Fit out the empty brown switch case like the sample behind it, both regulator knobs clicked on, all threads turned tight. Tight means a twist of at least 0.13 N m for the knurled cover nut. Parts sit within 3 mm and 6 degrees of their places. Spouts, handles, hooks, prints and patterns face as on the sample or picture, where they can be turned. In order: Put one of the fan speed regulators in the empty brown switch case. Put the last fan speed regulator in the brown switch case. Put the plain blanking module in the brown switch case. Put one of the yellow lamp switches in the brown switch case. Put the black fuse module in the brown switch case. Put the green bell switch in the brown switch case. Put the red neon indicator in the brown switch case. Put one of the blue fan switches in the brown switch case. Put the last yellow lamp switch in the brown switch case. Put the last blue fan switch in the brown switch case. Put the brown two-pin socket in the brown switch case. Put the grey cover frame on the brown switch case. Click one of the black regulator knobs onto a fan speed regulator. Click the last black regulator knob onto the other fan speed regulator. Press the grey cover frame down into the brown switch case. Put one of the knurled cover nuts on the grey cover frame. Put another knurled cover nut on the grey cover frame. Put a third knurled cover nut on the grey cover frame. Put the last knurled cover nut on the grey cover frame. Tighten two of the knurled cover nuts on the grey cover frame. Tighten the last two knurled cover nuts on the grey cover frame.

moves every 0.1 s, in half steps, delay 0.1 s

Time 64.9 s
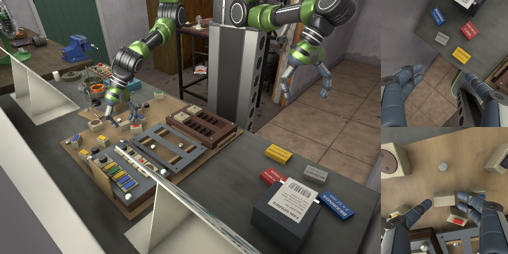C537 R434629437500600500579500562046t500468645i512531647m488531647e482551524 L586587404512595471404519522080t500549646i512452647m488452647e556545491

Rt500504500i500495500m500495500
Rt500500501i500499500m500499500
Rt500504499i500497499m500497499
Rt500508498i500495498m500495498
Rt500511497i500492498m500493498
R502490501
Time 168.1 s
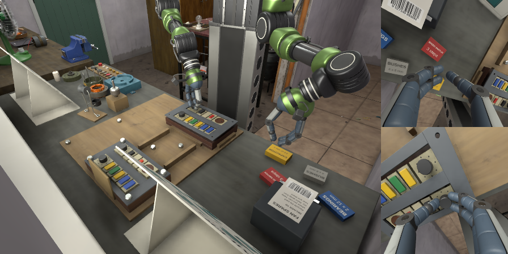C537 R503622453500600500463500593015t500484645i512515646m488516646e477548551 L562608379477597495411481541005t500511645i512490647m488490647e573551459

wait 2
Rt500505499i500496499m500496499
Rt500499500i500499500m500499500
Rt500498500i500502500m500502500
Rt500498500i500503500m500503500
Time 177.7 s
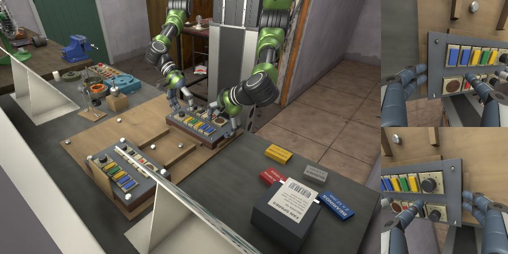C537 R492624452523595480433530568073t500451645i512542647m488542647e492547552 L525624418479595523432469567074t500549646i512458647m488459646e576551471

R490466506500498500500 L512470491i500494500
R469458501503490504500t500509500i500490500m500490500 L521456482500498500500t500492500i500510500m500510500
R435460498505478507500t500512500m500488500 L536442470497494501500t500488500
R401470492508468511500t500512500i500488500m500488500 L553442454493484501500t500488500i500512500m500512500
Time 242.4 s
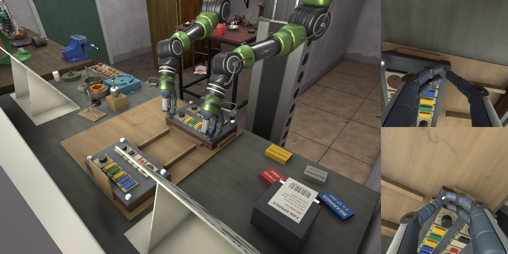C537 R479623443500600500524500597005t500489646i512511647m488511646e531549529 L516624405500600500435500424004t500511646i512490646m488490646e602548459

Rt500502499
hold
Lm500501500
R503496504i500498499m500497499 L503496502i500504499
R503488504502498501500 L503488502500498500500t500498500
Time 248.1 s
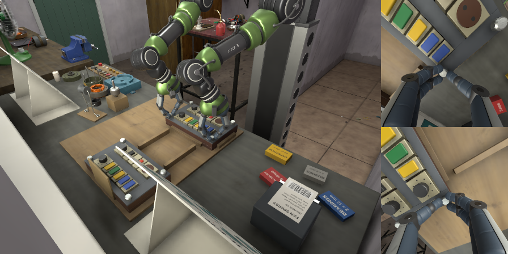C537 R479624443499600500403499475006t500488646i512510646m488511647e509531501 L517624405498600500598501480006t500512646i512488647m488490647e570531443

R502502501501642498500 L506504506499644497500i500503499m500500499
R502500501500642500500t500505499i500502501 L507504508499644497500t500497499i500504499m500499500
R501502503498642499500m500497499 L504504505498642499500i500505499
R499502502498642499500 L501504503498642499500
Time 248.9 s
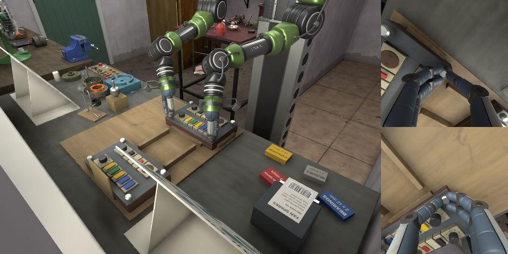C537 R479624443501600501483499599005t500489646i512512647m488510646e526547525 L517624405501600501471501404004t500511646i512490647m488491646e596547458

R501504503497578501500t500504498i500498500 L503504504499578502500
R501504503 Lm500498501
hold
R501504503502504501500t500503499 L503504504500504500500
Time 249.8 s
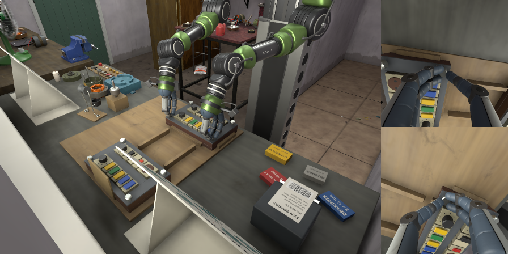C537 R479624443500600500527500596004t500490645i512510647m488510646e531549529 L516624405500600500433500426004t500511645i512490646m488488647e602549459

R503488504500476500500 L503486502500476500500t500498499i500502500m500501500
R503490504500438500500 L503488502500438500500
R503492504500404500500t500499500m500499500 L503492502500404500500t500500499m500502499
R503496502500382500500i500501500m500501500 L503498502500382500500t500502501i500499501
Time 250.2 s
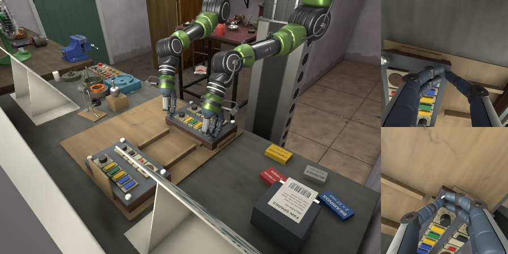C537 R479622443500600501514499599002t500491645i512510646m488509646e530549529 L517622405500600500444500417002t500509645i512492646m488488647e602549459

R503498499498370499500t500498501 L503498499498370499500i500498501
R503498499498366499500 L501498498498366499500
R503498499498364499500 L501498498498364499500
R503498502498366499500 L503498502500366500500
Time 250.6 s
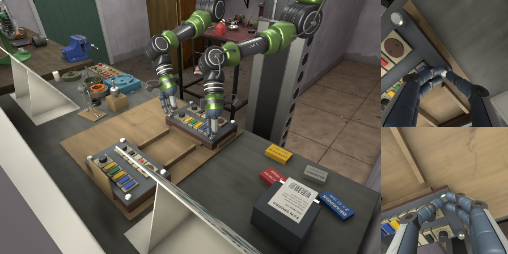C537 R479622443499600501444499583004t500489645i512510646m488509646e523546523 L517622405500600500513500401004t500511645i512491647m488490646e592545457

R503496502501366498500 L505498503500366500500
R504496505501366498500 L505496503501366498500
R504496505501364498500 L505496503501364498500
R502498505501366498500 L503496502501364498500
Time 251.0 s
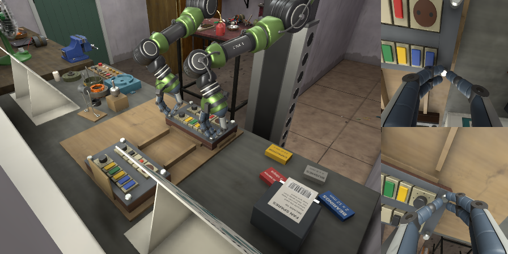C537 R479622443499600500401499517005t500488646i512511646m488510646e514539511 L517622405499600500580501441004t500511646i512490647m488490646e579539450

R503496504501366498500 L505498503501366498500
R503496504502366501500 L503496504501366498500
R504498505502382501500 L504500505501382498500
R504508505503422499500 L505506503501424498500
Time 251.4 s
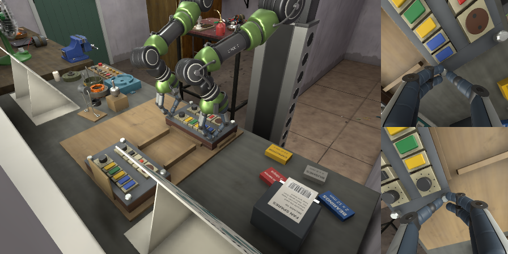C537 R479622444500600499419499441005t500488646i512511646m488510646e510531499 L517622406499600499599501517004t500511646i512490647m488490646e570530441

R503512502501480498500 L505512503502480501500
R503510502500546500500 L504510500502546501500
R503504502499596502500i500499501m500501501 L503506499500596500500
R503504502500626500500i500500501 L504504500500626500500
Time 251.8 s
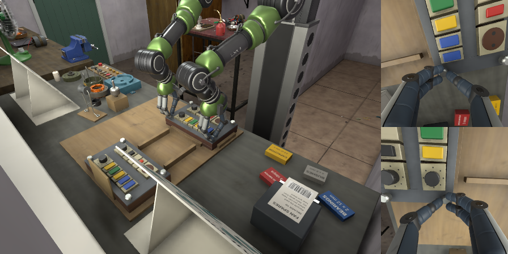C537 R479624444500600500435500424005t500488646i512510646m488509646e509527495 L517624405500600500592500539004t500512646i512490647m488490646e567527438

R503504502500636500500 L503502502498636499500m500499501
R502502501499638497500 L503502502498638499500
R502502501498638499500t500502499 L503502502498638499500t500498499m500497502
R502502501498638499500t500503499i500503502 L506504506499638497500
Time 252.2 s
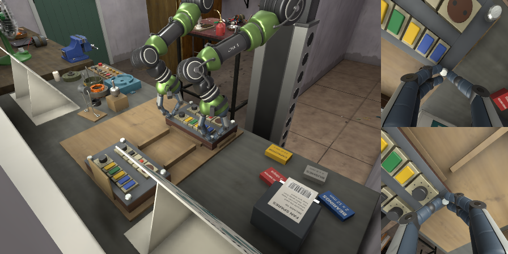C537 R479624443499600500401499488006t500487646i512508646m488512647e511534505 L517624404498600500594501466007t500513646i512487648m488491646e573534446

R502500501498638499500i500503501m500498499 L508504509499638497500i500504498m500499500
R502502501498638499500t500503499 L513506510497638496500i500505498
R502502501498638499500t500504499m500498499 L519508511498640495500i500506498
R502502501497638501500m500498499 L510500503496640500500t500500501
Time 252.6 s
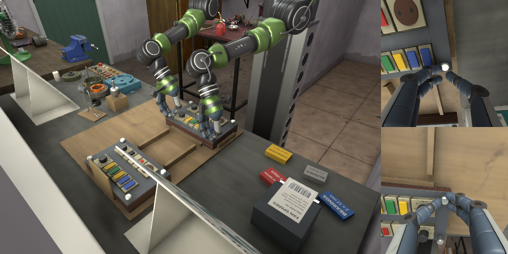C537 R479624443500600501422499563008t500486646i512511647m488511647e519543518 L516624405499600502542502409006t500511645i512486647m488489647e585542454

R498502499497636501500t500505499m500499500 L505502498497638501500i500507498
R497502501497630501500i500499500 L501502498497630501500t500499500i500506498
R497500501497618501500t500500499i500504500m500505501 L498502499496618503500t500504500i500500499m500496500
R497492501497582501500t500499499m500505500 L498492499496582503500i500499499m500495500
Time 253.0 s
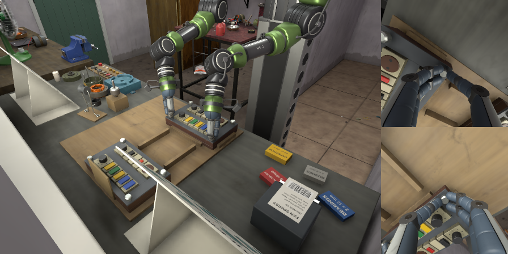C537 R479624443500600501490499600007t500487646i512512647m488510647e528548527 L517624405501600502464502407006t500512646i512490646m488489647e598547458

R500484500497540501500t500498498i500505499m500505499 L500482500496538503500t500504499i500498499m500494500
R502482501497486501500i500502499 L501480498497476501500i500498499
R503486502497442501500t500498500i500500499m500501500 L503488499499426502500t500501500i500498500m500499500
R503494502498412499500t500498501i500499500 L503494499500390500500t500499500i500497501
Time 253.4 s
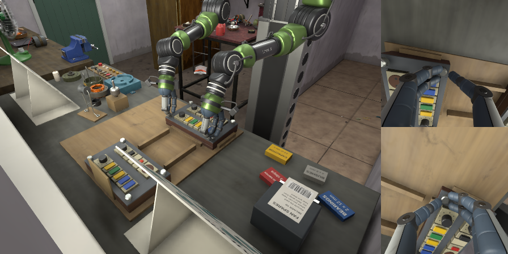C537 R478622443500600501521499598013t500486644i512516646m488515646e531549530 L517622405501600501438501421013t500517645i512488645m488484646e602549459

R504498500498398499500 L503498499498374499500t500499500m500501500
R503498499498392499500t500499501 L503498499498366499500
R503498499498390499500 L503498499498362499500
R502496501500390500500 L503496499498362499500
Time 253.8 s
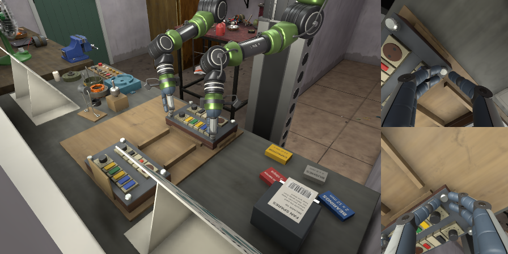C537 R479622443500600501466500594015t500484645i512515646m488516647e526547526 L517622405500600501503501400014t500516645i512485646m488484646e593546457

R503496502500390500500 L503496502498362499500
R503496502500388500500 L505496503499362497500
R505498503500388500500 L505498503501362498500
R505498503501388498500 L505496503501362498500
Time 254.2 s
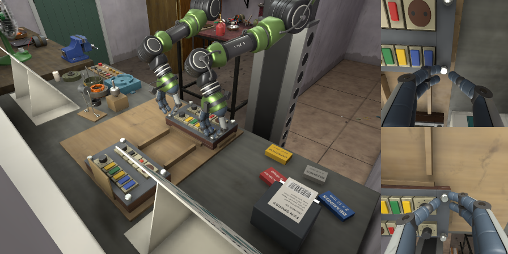C537 R479622443499600500416499553015t500484646i512515646m488516647e518543517 L517622405499600500575501434014t500516645i512485646m488485646e580539451

R503498502501390498500 L505498503501362498500
R503496504501390498500 L503496504501362498500
R503496504501390498500 L503496504501362498500
R503496504501390498500 L503496504501362498500
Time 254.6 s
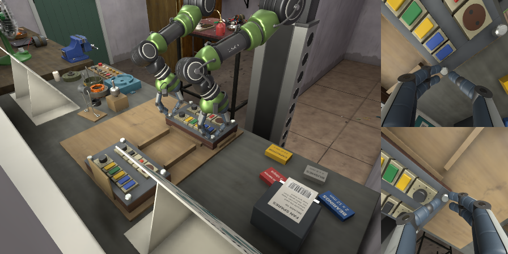C537 R479622444499600500401499490015t500484646i512515646m488516647e512536507 L517622406499600499599501511014t500516645i512485646m488485646e570531442

R503496504500390500500 L503496504502362501500
R503498504500390500500 L503496504502360501500
R503498504500390500500 L503496504502362501500
R503496504500416500500 L503496504503394499500
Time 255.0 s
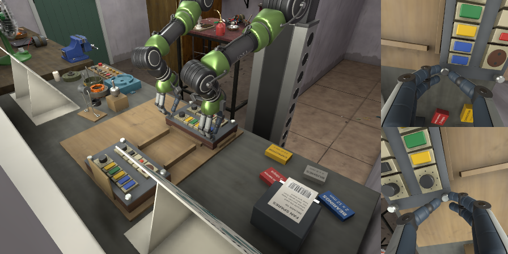C537 R479622444500600500428500431015t500484646i512515646m488516647e511530498 L517622406500600499559501580014t500516645i512485646m488485646e573530437

R503496504502452501500 L503498504503440499500
R503498504502482501500
L501498503
hold
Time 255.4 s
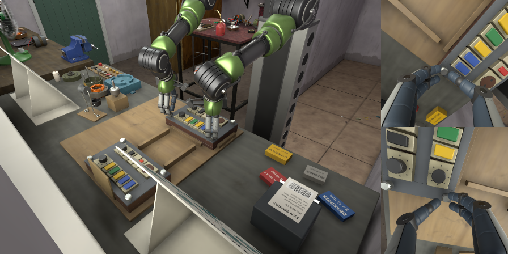C537 R479621444500600500458500409015t500484646i512515646m488516647e512529496 L517622406501600500517500599014t500516645i512485646m488485646e578534437

R501498503 L501498503499500502500
hold
hold
hold
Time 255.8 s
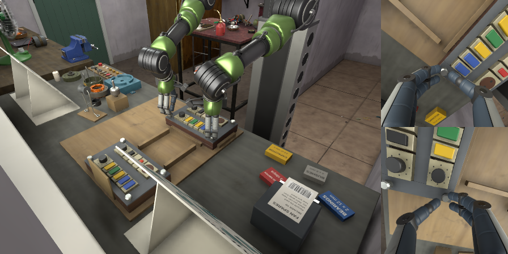C537 R479622444500600500458500409015t500484646i512515646m488516647e512529496 L517622406500600500516500599014t500516645i512485646m488485646e579535438

hold
hold
hold
R500496504
hold
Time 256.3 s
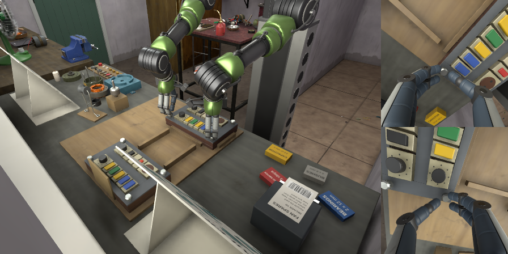C537 R479622444500600500458500409015t500484646i512515646m488516647e512529496 L517622406500600500516500599014t500516645i512485646m488485646e579535438

hold
R503498504
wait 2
R504510500497500501500 L503512502499500502500
R505522498 L505522503498500503500
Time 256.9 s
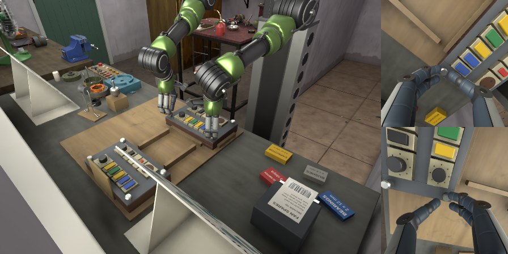C537 R479622444500600500458500409015t500484646i512515646m488516647e512529496 L517622406500600500516500599014t500516645i512485646m488485646e579535438

R505520498497500501500 L505522503
R503510499t500504500i500496500m500496500 Lt500496500i500503500m500504500
Rt500505500m500495500 Li500504500
Rt500505500i500495500m500495500 Lt500496500m500505500
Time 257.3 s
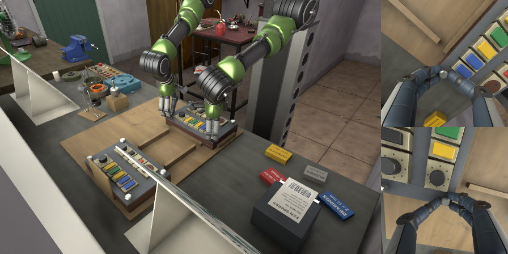C537 R479625444499600499458499409014t500484646i512514646m488515647e511527494 L517625406498600499516501599013t500516645i512486646m488485646e579534437

Rt500507497i500496498m500495498 Lt500499500i500499500m500501500
Rt500521489i500485493m500484492 Lt500485493i500510496m500511495
Rt500531480i500476487m500475486 Lt500473484i500521490m500522489
R502498501499504502500t500527483i500479489m500477488 L502500501500504500500t500468478i500526486m500527485
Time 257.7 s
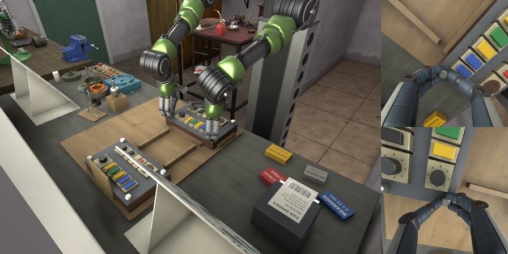C537 R479625444499600499458499409007t500488645i512511646m488512647e511527494 L517625406498600499516501599009t500513645i512487646m488487647e579534437

R502498501499524502500t500529482i500478489m500474487 L502498501498524499500t500469480
R499502502497550501500t500527483i500488494m500470483 L503500499498550499500t500469479i500527485m500528484
R500504500498574499500t500521488 L501506498498574499500t500474484i500525486m500526486
R500506500499590497500m500469482 L501508498498590499500t500474483i500526486m500526485
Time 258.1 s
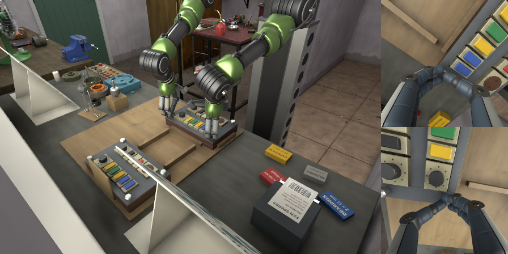C537 R480624444499600499448498415000t500495640i512502643m488513646e511527495 L518624407498600499528501596000t500506640i512490645m488490645e577533437

R500506500499594497500m500469483 L503508499498594499500i500526485m500527484
R499508502499594497500 L503508499498594499500t500473482
R499508502499590497500 L501510498498588499500
R499508502499582497500 L500510500498582499500
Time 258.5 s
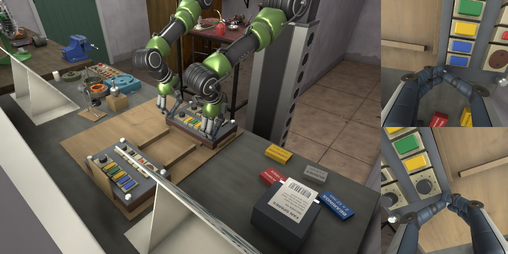C537 R480624443499600499412498453000t500495640i512501643m488512646e509530499 L518624406498600499572502569000t500506640i512490645m488490645e570528436

R498508503499568497500 L500510500498568499500
R500508504498552499500t500523486i500486491m500473487 L500510500498554499500
R500508504498532499500 L500510500498534499500
hold
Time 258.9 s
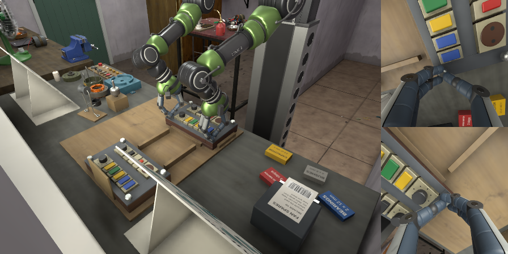C537 R480624443499600499400499492000t500495640i512500643m488512646e511534505 L518624406498600499594502534000t500506640i512490645m488490645e568527438

Rt500522487i500488492m500474487
hold
Rt500521488m500475488
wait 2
R499502506t500511495i500494497m500487495 L499504502t500475485i500524487m500525487
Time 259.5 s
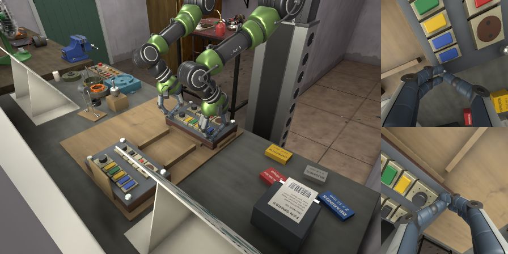C537 R480624443499600499400499498000t500495640i512500643m488513646e512535506 L518624406499600499596502528000t500506640i512490645m488490645e568528439

R499496506t500500499i500499500m500499500 L501498503t500488495i500513494m500513494
R497494505t500498500i500502500m500501500 L501496503t500505503i500499500m500499500
R499492506t500497500i500503500m500503500 L501492503500502500500t500511505i500494501m500494501
R502486505501502498500t500500499i500504500 L501486503501502498500t500513505i500492501m500492501
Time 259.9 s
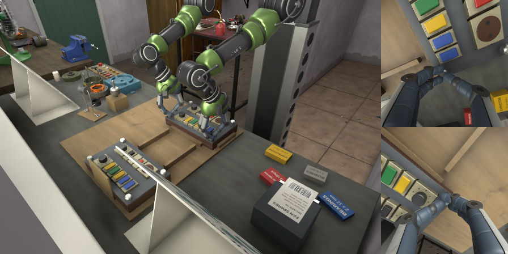C537 R479624443499600499400499499000t500493641i512500642m488514646e512536507 L518624406499600499596502528000t500507642i512491645m488491645e569529440

R504482505504496497500t500499500i500507501m500502500 L503482504502494497500t500513505i500493502
R503484502503460499500t500497502i500510502 L503482504501458498500t500506502i500497501m500497501
R503490502502418501500t500494504i500510503 L503490504500418500500t500501500
R503496504500388500500t500493504i500508503 L503496502500388500500t500498499
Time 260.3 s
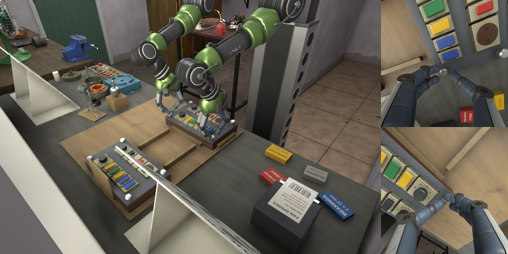C537 R479622444500600500401500487004t500491641i512508643m488516646e512536507 L517622406500600499592501540019t500520647i512483647m488483647e569530440

R503496504500376500500t500494503i500506502 L503498502502376501500
R503496504503374499500t500496502 L502498501502372501500
R503496504502372501500i500502501 L503498504502372501500t500499500
R502496505502372501500 L502498505502372501500
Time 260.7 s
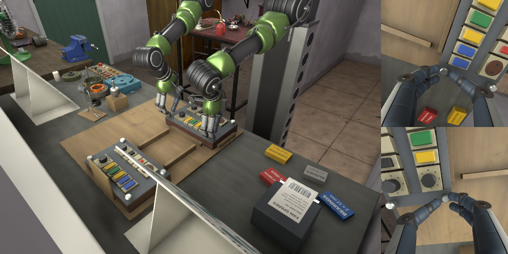C537 R479622444500600500435499424014t500484645i512515646m488516646e511530498 L517622406500600499542501591017t500518646i512483647m488484647e575532437

R502496505500372500500t500499500 L502498505502372501500
R500498504500374500500 L500496504502372501500
R498498503502374501500 L499498502502372501500
R499500502502374501500 L499498502502372501500
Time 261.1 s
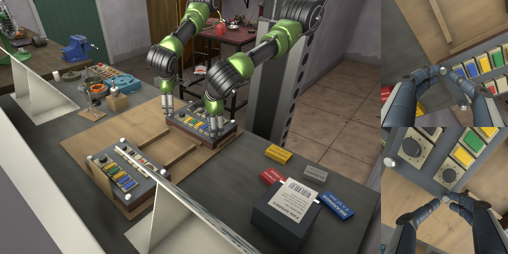C537 R479621444500600499505499400016t500483645i512516647m488516646e516532498 L517621406500600499467501595017t500517646i512483647m488484647e586539441

R499498502502372501500 L500498500502372501500
R499498502502372501500 L502498501500372500500
R499498502499372502500 L500498500500372500500
R499498502499374502500 L499500502499372502500
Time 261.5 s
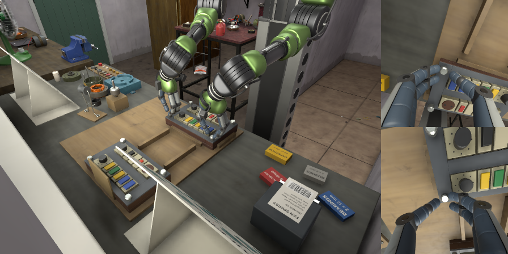C537 R479621443501600500572499431016t500483645i512516647m488516646e524539506 L517621406501600500411501545017t500517646i512483647m488484647e597546450

R501498503499374502500 L499498502499378502500t500495500i500505500m500505500
R502500501499374502500 L501494503499410502500t500494500m500506500
R500500500499374502500 L505486503499444502500i500505500
R501500498499374502500 L511478504499464502500t500495498i500504498m500504498
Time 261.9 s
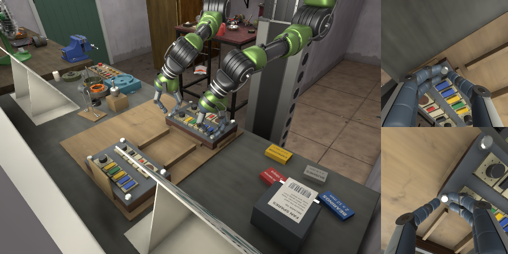C537 R479621443501600500600499500016t500483645i512516647m488516646e530546519 L517621406500600501402500482009t500513646i512487647m488488647e604549457

R500498500499380502500t500504500i500496500m500497500 L518474505499468502500t500499500i500502500m500501500
R503492502499410502500i500495500m500496500 L518476505500472500500
R504486505497442501500t500505500i500495500 L515482506498478499500
R510478510497462501500t500501500i500499500m500499500 L510488503
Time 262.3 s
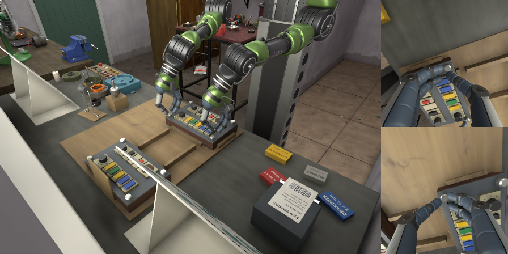C537 R479621443500600501580499560010t500486645i512512647m488513646e533549528 L519617406499600500406500465005t500511646i512489647m488489647e607550460

R513474514498466499500t500508497i500494498m500495498 L505494503
R513476514500472500500t500501500i500499500m500498500 L502498501500498500500
R510480510500480500500t500506498i500494498m500495499
R508488507500488500500t500512495i500490496m500491497
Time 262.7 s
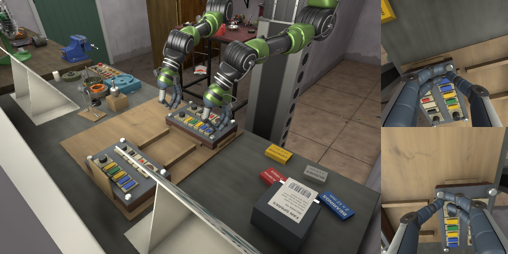C537 R481617445500600500567500574002t500491644i512509646m488510646e535550532 L520616407500600500408500461005t500512646i512489647m488489647e608550461

Rt500498501i500502501m500500501
hold
hold
B499500500
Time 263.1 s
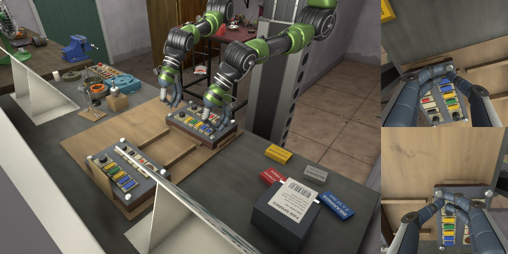C537 R481616445500600500564500576001t500491645i512509646m488509646e535550534 L520616407500600500408500461005t500512646i512489647m488489647e608550461

Ri500501500 B491500500
B476500499
B461500499
B451499498
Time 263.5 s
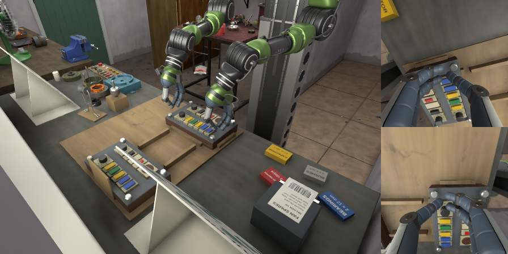C537 R484617449501600500565499576004t500489645i512510647m488510646e539550537 L523617410500600500408501461005t500512646i512490647m488489647e611550464

B449499498
B455500499
B468500499
B485500499
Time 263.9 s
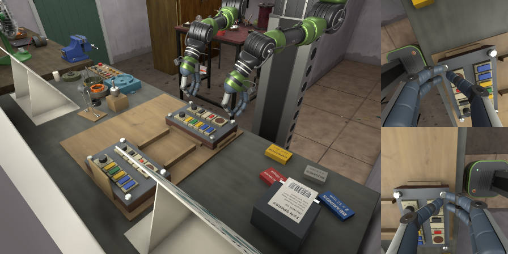C537 R501615467499600499565501576004t500489645i512510647m488510647e553550552 L540615428499600499408499461005t500511646i512490647m488489647e626550479

L487508486
hold
hold
hold
